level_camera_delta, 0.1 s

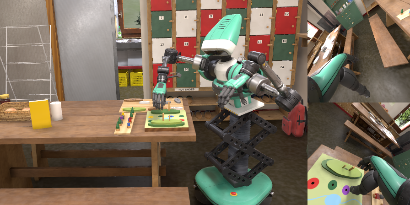R 37 558 1796, 0 100 0, -25 0 -97, 68, tips 15 5 125, 21 88 125, 4 88 125, -12 88 122, -27 90 109. L 334 408 1321, 1 100 0, 95 -1 30, 96, tips 15 12 123, 21 -106 124, 4 -106 125, -13 -107 122, -28 -104 102. Base. Camera 693, -1 29 96, 100 3 0

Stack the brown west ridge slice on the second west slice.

R482486544500527500501t500499500i500500500m500500500l500500500 L500500500 B500500500
